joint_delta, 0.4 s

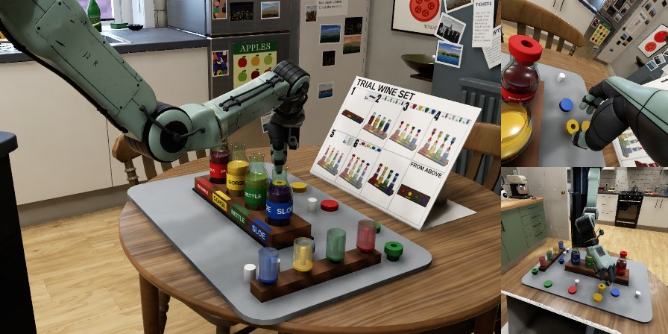R joints 34 34 69 25 -77 -44, 696 -295 99, 0 0 -100, 99 17 0, 50, tips 19 21 149, 31 91 150, 8 91 150, -13 48 79. Torso joints 633. Base. Camera -603 -532 576, 91 22 -35, 23 -97 0

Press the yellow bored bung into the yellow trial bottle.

R501495474504534482500t500500500i500501500r500500500 B500500500
